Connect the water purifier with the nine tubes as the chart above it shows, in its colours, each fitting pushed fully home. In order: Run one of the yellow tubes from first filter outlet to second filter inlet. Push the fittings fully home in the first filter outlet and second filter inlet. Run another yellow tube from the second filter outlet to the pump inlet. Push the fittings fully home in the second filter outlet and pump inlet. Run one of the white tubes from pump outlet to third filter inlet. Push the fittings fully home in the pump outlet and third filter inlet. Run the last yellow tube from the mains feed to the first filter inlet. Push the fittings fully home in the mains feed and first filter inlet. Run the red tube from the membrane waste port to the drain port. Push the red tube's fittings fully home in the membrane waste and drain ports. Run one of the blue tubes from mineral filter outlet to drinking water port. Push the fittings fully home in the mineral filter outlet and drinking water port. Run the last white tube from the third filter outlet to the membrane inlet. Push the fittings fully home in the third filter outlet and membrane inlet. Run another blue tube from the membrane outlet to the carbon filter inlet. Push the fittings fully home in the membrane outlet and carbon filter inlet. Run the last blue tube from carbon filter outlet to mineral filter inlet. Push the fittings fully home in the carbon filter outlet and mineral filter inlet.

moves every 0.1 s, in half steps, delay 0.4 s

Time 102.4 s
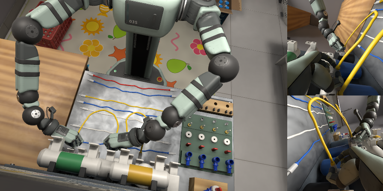C566 R450720283518588455595473486003t515527590i515548591m506538553r492536547e419646368 L490701276472588463596525488002t515472590i516451591m506462553r491463546e577636337

Rt501511495i502490494 L506502501t501486493i502515490
Rt500506497i501494497 L505500505i502516489
L505500507t502486493
hold
L505500507
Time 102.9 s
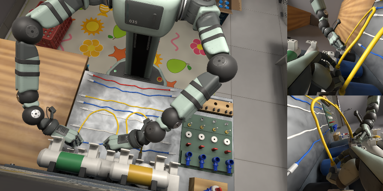C566 R450720283518588455595473486003t514527590i515548591m506538553r492536547e419646368 L490701275472588462596525488002t516471590i517451592m506462553r491463547e576637337

hold
hold
Rt500503499i500497499 Lt501493497i501509495
Rt499500500i500499500 Lt501500500i500501500
Rt500499500i500501500 Lt500501500i500499500
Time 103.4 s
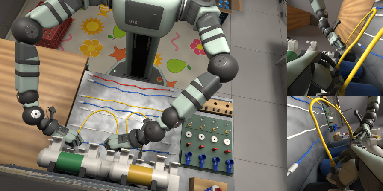C566 R450720283518588455595473486003t514527590i515548591m506538553r492536547e419646368 L490701275472588462596525488002t515471590i516451592m506462553r491463547e577636337

hold
Rt500499499i500501499 Lt500501499i500499499
Ri500501500
Rt500496500i500504500 Lt500504501i500497500
Ri500503500 Lt500503500i500497500
Rt500498500m500500501r500500501 Lt500502500
Rt500501500i499502500m500499504r500499504 Lm500501504r500501503
R506498511498500500500t500502500m500498506 L502502510498500500500
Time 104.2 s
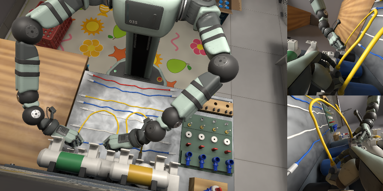C566 R450720283518588455595473486006t514525590i515550591m506538553r492536547e419646368 L491701275472588462596525488005t515473590i515449592m506462553r491463547e577636337

R507498519494504501500m500499506r500499504 L503502518494502501500
R506498527492506503500i500501500m500500505r500499504 L504500526490502502500m500500503r500501503
R507498529492508503500m500500504r500499504 L504498528490502502500i499500500m500500504r501501503
R508498523 L502500524492502501500m500500504r501501504
R504500514498502500500 Lm500500503
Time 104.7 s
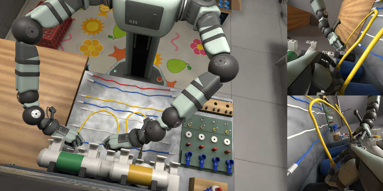C566 R450720283518588455595473486010t514523590i515553591m506537555r492535549e419645369 L490701275472588462596525488009t515475590i515446592m506463555r491464549e577636337

Rr500500501 Lm500500502r500501502
hold
Lt499500501r500500501
Lr500500501
hold
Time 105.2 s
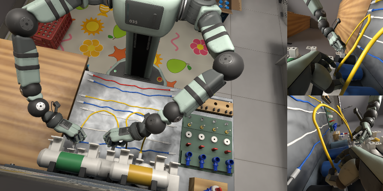C566 R451720287515585450595474483009t514524590i515555591m506536562r492534555e416641371 L490701280471585456596525485009t515476590i515446592m506463560r492466553e580635338

R501498506 L503500506
L503500506
hold
hold
R501498504t500503500i500497500 L505500503500502502500t500497500i500504500
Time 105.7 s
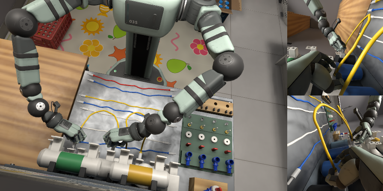C566 R451720287515585450595474483009t514524590i515555591m506536562r492534555e416641372 L490701280470585456596525485009t514476591i515446592m506463562r492466555e580635338

R500498502t500505500i500495500 L504502501t501495500i501505500
Li501505500e481532493
Ri500495500 Li501505500
Ri500495500 Lt500499500i501505500
Ri500495500 Lt500498500i501505500
Rt501502501i501495500 Lt499497499i500505499
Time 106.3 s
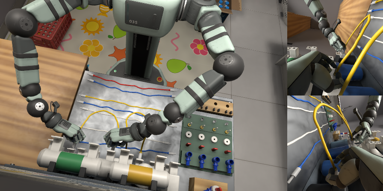C566 R451720287515585450595474483006t514526590i515552592m506536562r492534555e416641372 L491701280469585457595526484005t514473591i515449592m506463562r492466556e581635338

Rt501504500i501495499 Lt499495499i500506498
R502500500i501495499 L502500498t500495499
R501500494t500505500i501494498 L501500492t500499499i501502499
R501498494t500503498i500496497 Lt500493496i501507496m500500499r500500499
Rt501509495i502491494m500500498r500500498 Lt501488493i502511492m500500497r500500497
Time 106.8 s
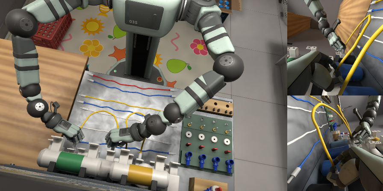C566 R451720287515585450595474483000t514529590i515546592m506536562r492534555e416641371 L491701280469585457595526484000t515471591i516454593m506463562r492466556e581636337

Rt502514492i503487490m500500497 L503502493t501485491i503514490
Rt502515492i503486490r500500497 Lm500500497
Rm500500497 Lm500500497r500500498
Rr500500498 Lt501485492r500500498
R501496496m500500497r500500498 L503500493m500500497r500500498
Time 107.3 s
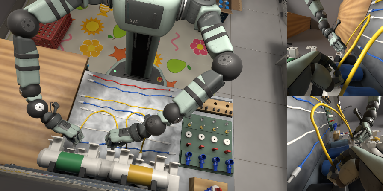C566 R451720287515586451595474483000t514529591i516545593m506536562r492534555e416642371 L490701280469585457595526484000t515471591i516455592m506463561r492466555e580636337

R503494493r500500498 L503500491r500500498
R502494488m500500497r500500498 L504500487m500500498r500500498
R499496484r500500498 L503500483m500500498r500500498
R499496482m500500498r500500498 L503500479m500499498r500499498
R498496478m500501498r500501498 L502500475
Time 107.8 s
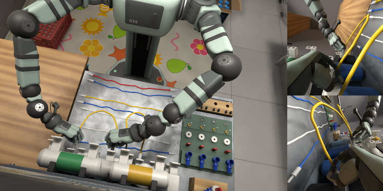C566 R451721287515586451595474483000t515530590i516544592m506537557r492534551e416642371 L490701279469585457595526483000t515470591i516456592m506463556r492466551e580637337

R498496478 L504500475
R498496478 L504500475r500499499
Rr500501499 Li502513492
hold
L503502483
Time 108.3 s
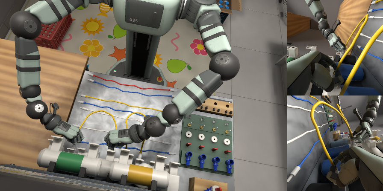C566 R450720285515586451595474483000t515530590i516544591m506537553r492535548e417644370 L490701279469585458595526483000t516470590i516456591m506462553r492465548e578637337

Lr500499500
L504502485
R499496494 L505502493
R501496504 L507502503498498500500
R504496514 L506502513
R505496521 L507500519
R505498521 L507500519
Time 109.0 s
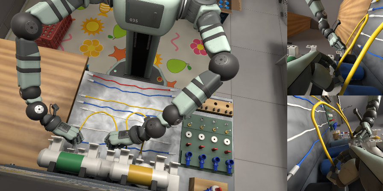C566 R451720285515586451595474483000t515530590i516544591m506538553r492536547e418645369 L490701278469585458595526483000t516470590i516456591m506462553r492464547e578638337

hold
Rt502515492 Li503514490
hold
hold
hold
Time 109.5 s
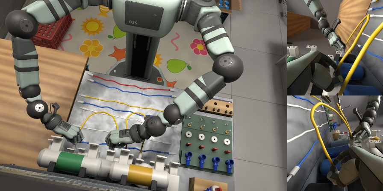C566 R451720286514585450595474483000t515530590i516544592m506538553r492536547e416641371 L491701278469585456595526484000t515470591i516455592m506462553r492463547e581635337

Rt501510494i502491493m500500502r500500502 Lt501490494i502509494m500500502r500501502
Rt500501498i500502497m500499506r500498505 Lt500500498i500498498m500500505r500502505
Rt500494500i499510499r500499506 Lt500506499i499490499m499501508r500501506
Rt501492500i499511499 Lt500508499i499489499r500501505
Rt501492500r500499504 Lt500508500r500501504
Rt500497500i499503500m499500504 Lt500503500i500497500m500500502
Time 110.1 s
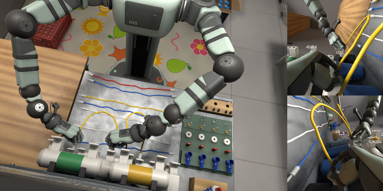C566 R451720286514585450595474483000t515530591i516545593m506538553r492536547e416641371 L491701279470585456595526484000t515470591i516455592m506462553r492463547e581635338

hold
R503498504 L501500504
R502488510498502502500m500500501 L506490511
R499480518498506502500 L511478520498496500500
R500470528498512502500e493490509 L522466537496488499500
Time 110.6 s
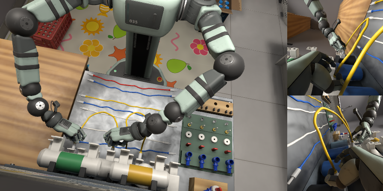C566 R451720288515585450595474483011t515522590i514556591m506536560r492534555e416641372 L491701280469585457595526484012t515478590i515444591m505463561r492466555e581635338

R502466536497520505500 L532460550495478497500
R502470538497528505500 L539466554495470497500e530478513
R502478540497534507500 L543478552495466497500e526486512
R504486538497536507500 L546490547495464495500e518488509
R504490538497534507500 L549500541497464494500
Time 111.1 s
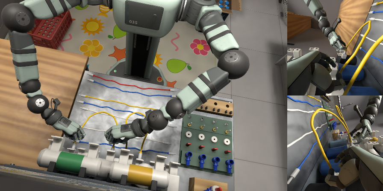C566 R450718289512585449595474480011t514523590i514556591m505536562r492533555e413636375 L492698282470584455595526486011t515477590i515444591m505463562r492466555e585631339

R504494538497534505500 L554508534495464497500
R506494539497536505500 L557516527495462497500
R504496538497536505500 L558524519495462497500
R502500538497536505500 L556528511495462497500
R497508535496536503500 L556532507498464498500
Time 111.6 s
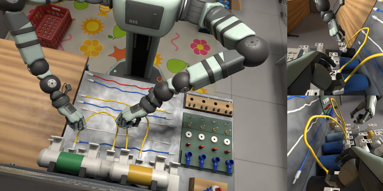C566 R451711298494584446587478455011t514523590i514556591m505536562r492533555e409626384 L503692295487583446597523512011t515477590i515444591m505463562r492466555e595623345

R493512532496536503500 L555534503498462498500
R488518526498534502500 L555534501496462499500e474528480
R485522523498534502500 L553536504496462499500
R484528517496536503500e525528455 L551538504498464498500
R483532511496536503500 L549538502498462498500
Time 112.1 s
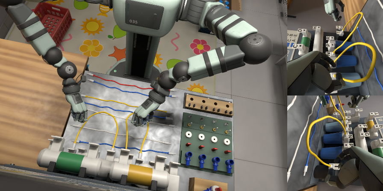C566 R451711308472581449566478428011t514523590i514556591m505536562r492533555e409624385 L520698299510581442586522546011t515477590i515444591m505463562r492466555e596622346

R485534506496536501500 L549542502498462500500
R491534506496534501500 L547542503498462500500
R499534508496534499500e505616469 L547546505498460500500e438546478
R502532510496534499500e509640478 L543546505498462500500e411514488
R502526510496530499500 L533544505498466500500e404496495
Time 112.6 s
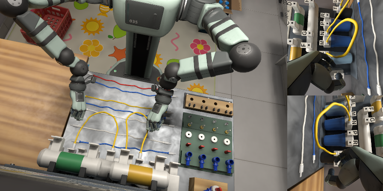C566 R447716313455580459541477411011t514523590i514556591m505536562r492533555e412628379 L535707298529579446567523571011t515477590i515444591m505463562r492466555e589628341

R512520510498524498500 L525538504498470500500e411502500
R516518512498522498500e536632508 L521540507498472500500e429516501
R516526510496528499500e546632519 L519550507496472501500e434534503
R510536511496534501500e551604516 L517562507496470501500e436554504
R510536513498530498500 L509558509496476501500e452558504
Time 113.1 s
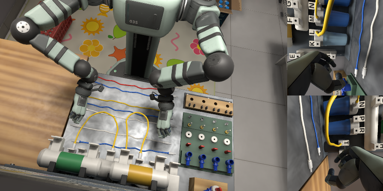C566 R444724313446579470514473405011t514523590i514556591m505536562r492533555e413658375 L547719296544579457541526588011t515477590i515444591m505463562r492466555e570635337

R512528510496520499500 L505548507496484501500e474550504
R511514508496510501500 L503530508
hold
hold
hold
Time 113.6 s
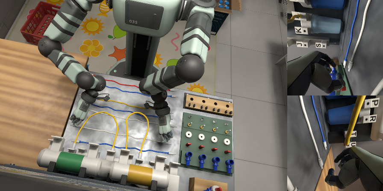C566 R444734314440578483489471405011t514523590i514556591m505536562r492533555e421690383 L551732296552578466518529594011t515477590i515444591m505463562r492466555e551643338

hold
R507496507
hold
L503502506
hold
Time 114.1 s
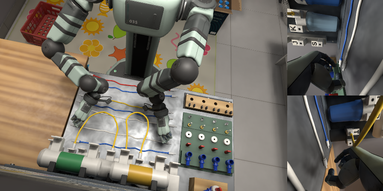C566 R444736314439578484485469406011t514523590i514556591m505536562r492533555e423692383 L551735296553578467516530594011t515477590i515444591m505463562r492466555e549647339

hold
hold
R507500503508500497500 L502506502506498499500
R504504497517500495500e506480475 L503510493516498497500
R503508491528500496500 L501512484526498498500e517476495
R500512488532500495500e523494476 L499514480532498497500e514476498
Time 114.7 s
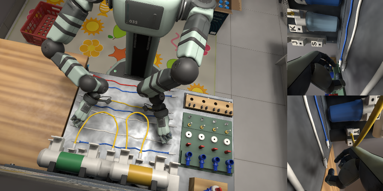C566 R444736314439578484485469406011t514523590i514556591m505536562r492533555e423691383 L551735296553578467516530594011t515477590i515444591m505463562r492466555e549647339

R502516489529500493500e522490472 L497518482528498498500
R503518493521500495500e517478469 L500522490522500497500
R506516499512500498500 L502522498
R507512505 L503518504
R506504509
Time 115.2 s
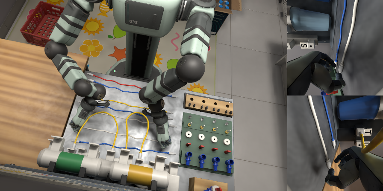C566 R442740311442581501483490402011t514523590i514556591m505536562r492533555e425694382 L551738292555581483515511598011t515477590i515444591m505463562r492466555e552642338

hold
Lt500500501
R506498509
hold
hold
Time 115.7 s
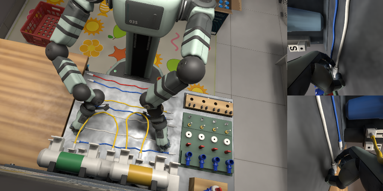C566 R442744310443582507483497402011t514523590i514556591m505536562r492533555e427693380 L550742290556582488515504599011t514477590i515444591m505463562r492466555e553643338

R505500507t500501500i500499500 L503506506t500499501i500501501
R505502507t500505500i500495500 L503508506t500496500i500504500
Li500505500
Ri501495500 Li500505500
Ri501495500 Li500504501
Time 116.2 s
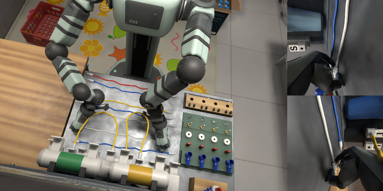C566 R442744310443582507483497402011t514523590i514556591m505536562r492533555e427692380 L550742290556582488515504599010t514476590i515444591m505463562r492466555e553643338

Lt501499501i501504501
Rt501499499i500498499 Lt501498500i501505500
Rt501505497i501493496m500500498r500501499 Lt501502500i500501500
Rt502511494i502488493m500500497r500500497 Lt501496498i501506497m500500499r500500499
R508498509500500500500t502513494i503488493 L504506510500498502500t502490495i502511494m500500497r500500497
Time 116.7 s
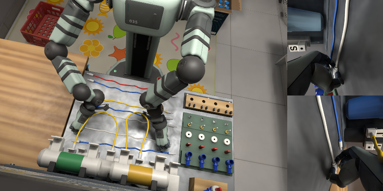C566 R442744309443582507483496402004t514528590i515551591m505536562r492533555e426692380 L550742290556582488515504599004t514473590i515448591m505463562r492466555e553644338

R508486511486500502500t502514494i503486493m500500497r500500498 L504492510486500504500t502486493i503514492
R508472511470500505500t502515493r500500498 L504478510470500505500m500500497
R504464512462500504500t502513493i503487493m500500497r500500498 L504468512462498506500i503513493m500500497r500500498
R502468514462500504500t502509496i502492496r500500498 L504470514462498506500t502488494i502511494r500500498e471526507
R504474512464500506500t501507497i501494497m500500497r500500498 L504476512462498506500t502487493i503512493m500500497r500500498e455532511
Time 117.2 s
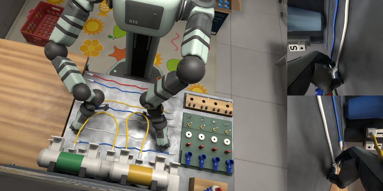C566 R442744310443582506483495402002t514528589i515549591m505536559r492534552e426692380 L550742290556582487515505599003t514472590i515451591m505463560r492466554e553644338

R503482508468500505500r500500498e510454464 L504484512466500505500t502485492i503513492r500500498e452538516
R503490506480500503500m500500498r500501498e513460466 L504492510478500503500t502487493i503512493m500500498r500500498e469528511
R503498506m500501498 L503498508t501491496i502508496m500500498r500500498
Lt501493497i501506497r500499498
Lm500499498
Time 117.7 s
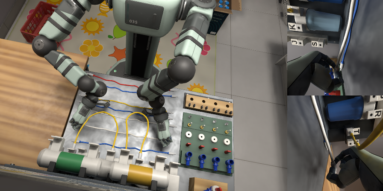C566 R442736310439576479484463409002t514528590i515549592m505536555r492534550e419681378 L551735291551576461513538592002t514472590i515451591m505463556r492466551e547647339

Rr499501499
Lr500499499
hold
R505502505
hold
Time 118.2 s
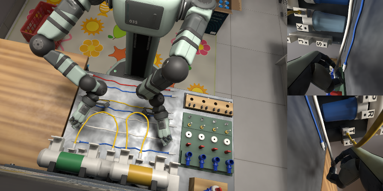C566 R442735310438575475484457411003t514528590i515549592m505537553r491535547e418677376 L551734291551574456513543589003t515472590i515451591m505462553r492465548e542650341

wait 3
Re507482483
R505500503e503476483
Re503476483
hold
Re506484487
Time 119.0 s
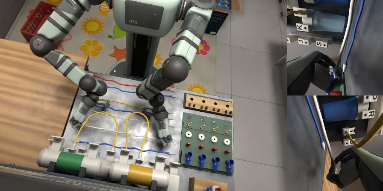C566 R442736310438575475484457411003t514528590i515549592m505537553r491536547e418677376 L551734291551574456513543589003t515472590i515451591m505462552r492464547e542650341

hold
Re508488487
hold
hold
Re513506490
